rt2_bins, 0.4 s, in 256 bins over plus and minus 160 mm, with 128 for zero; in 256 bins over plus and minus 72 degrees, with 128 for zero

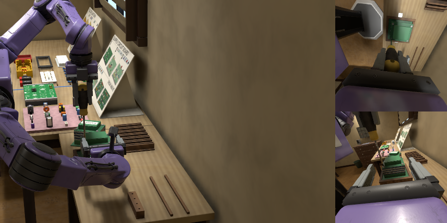R 379 -99 922, 2 100 0, 100 -2 0, 94. L 340 -21 1034, 0 0 -100, 99 -10 0, 32. Base. Camera 120 -1618 1591, 28 90 -35, 96 -29 2

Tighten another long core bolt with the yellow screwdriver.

0 128 128 128 128 128 128 0 128 129 128 128 128 44 255 128 128 128
